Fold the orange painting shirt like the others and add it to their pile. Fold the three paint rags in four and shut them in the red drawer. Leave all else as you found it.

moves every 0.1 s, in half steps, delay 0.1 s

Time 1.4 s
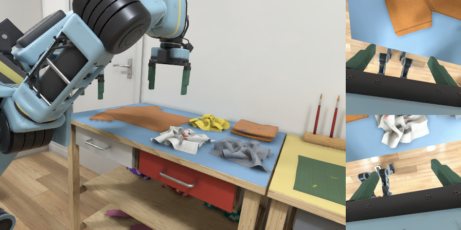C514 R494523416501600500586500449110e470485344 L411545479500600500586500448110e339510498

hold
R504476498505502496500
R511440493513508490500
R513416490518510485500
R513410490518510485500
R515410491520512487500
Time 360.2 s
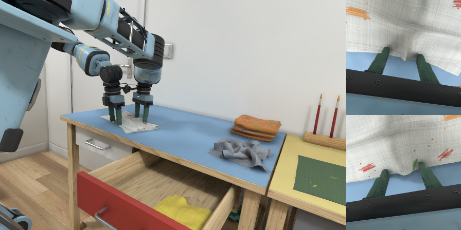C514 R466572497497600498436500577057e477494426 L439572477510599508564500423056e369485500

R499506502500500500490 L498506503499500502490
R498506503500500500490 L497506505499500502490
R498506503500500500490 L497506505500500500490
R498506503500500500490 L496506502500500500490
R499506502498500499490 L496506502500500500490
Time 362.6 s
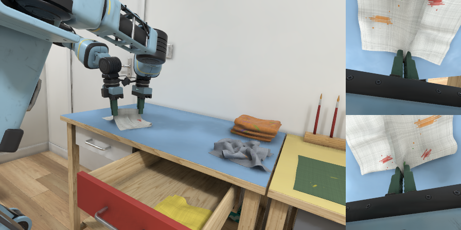C514 R464562498498600498439500579005e479490426 L437562478509599507561500421004e366479502

R498450492499510502500e518468494 L494450499496510502500
R495450492499510502500e517466496 L494450499496510502500
R491450488499510502500 L487450494498510503500
R485454479497512501500 L479452492501512503500
R482448480499512502500 L476450493500512500500e481464505
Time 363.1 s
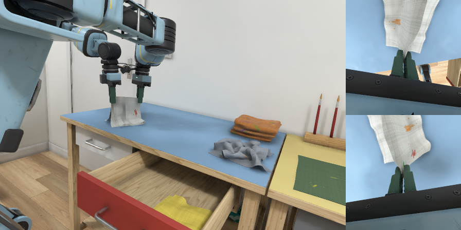C514 R462548495496600498447500585005e485482423 L435548477507600504553500415004e363472504

R482450480499512502500 L473452490499512502500
R482452480499512502500 L475450491499512502500
R480454476497512501500 L474452489498514503500
R476454466499516502500 L468454483498518503500
R472458454500522500500 L463458477499520502500
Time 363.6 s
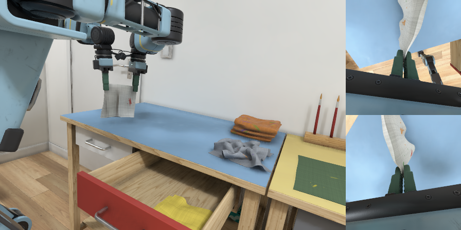C514 R457534488495600498458500591005e490475420 L428534475506600503542500409004e356463505

R470460449500524500500e525472478 L460462473499522502500
R470464453499520502500 L464464475499522502500
R483480471499512502500 L476480485498514503500
R494494491498504499495
L500502500
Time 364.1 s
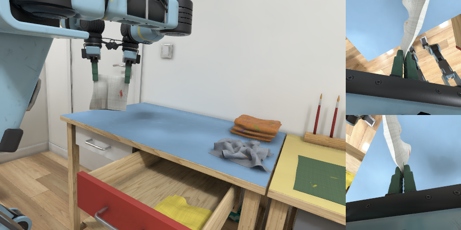C514 R451526478495600499473499596005e496469415 L419526469505600501527500404004e350458506

R502500501499500502500
L500500500
hold
hold
hold
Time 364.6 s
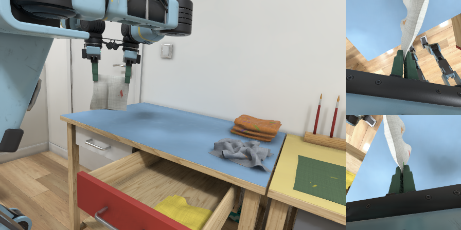C514 R451526478495600498473500596003e496469415 L419526469505600501527500404004e350458506

hold
hold
hold
hold
hold
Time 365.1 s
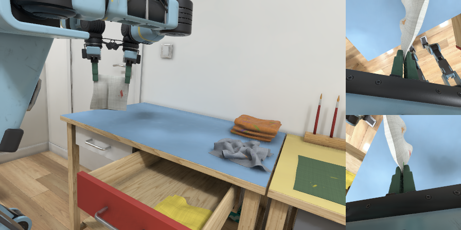C514 R451526478495600498473500596003e496469415 L419526469505600501527500404004e350458506

hold
hold
hold
hold
hold
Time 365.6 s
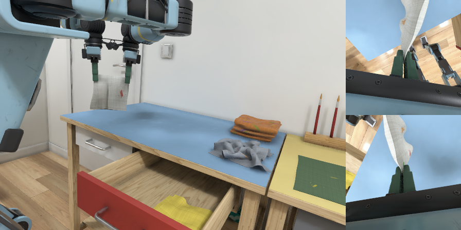C514 R451526478495600498473500596003e496469415 L419526469505600501527500404004e350458506

hold
hold
hold
hold
hold
hold
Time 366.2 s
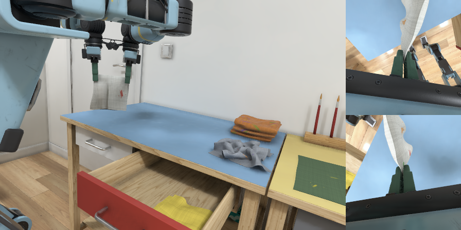C514 R451526478495600498473500596003e496469415 L419526469505600501527500404004e350458506

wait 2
B500500498
B500500490
B500500479
R500500500 B500500467
B500500457
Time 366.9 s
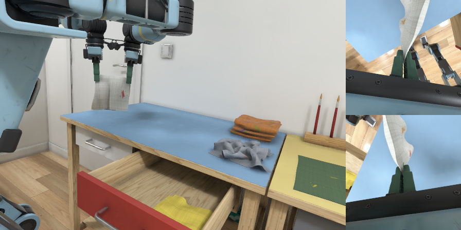C514 R454526476495600499476500597003e497469411 L422526468505600501524500403004e354458507

B500500447
B500500439
B500500433
B500500427
B500500424
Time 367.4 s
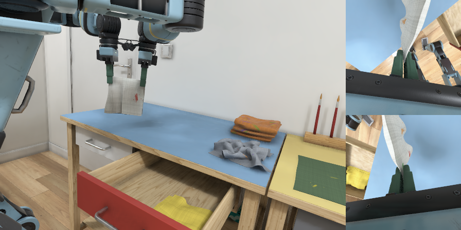C514 R472526458494600500497500600003e501469386 L439526457505600500503500400004e381458509

L500500500501502498500 B500500423
B500500424
B500500426
B500500430
B500500437
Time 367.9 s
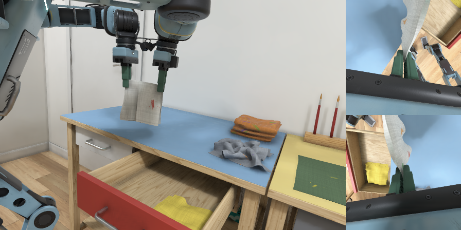C514 R491526428495600502526500597003e498469350 L459526436505600499474500404004e418458503

B500500445
B500500453
B500500463
B500500474
B500500486
